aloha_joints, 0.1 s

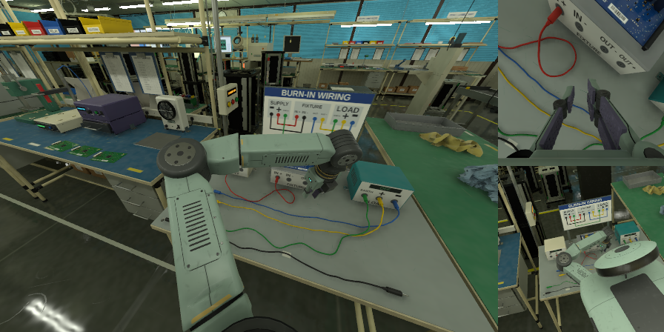R joints -39 108 81 116 90 89 -107, 703 -141 89, 34 6 -94, 47 -87 12, 22. Torso joints 573. Base. Camera 243 13 518, 80 12 -58, 15 -99 0
[-0.689, 1.885, 1.413, 2.021, 1.569, 1.556, -1.875, 0.18, 0.573, 0.000, 0.000, 0.000]

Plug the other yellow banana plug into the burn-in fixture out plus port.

[-0.809, 1.895, 1.406, 2.068, 1.549, 1.584, -1.971, 0.18, 0.573, 0.000, 0.000, 0.000]
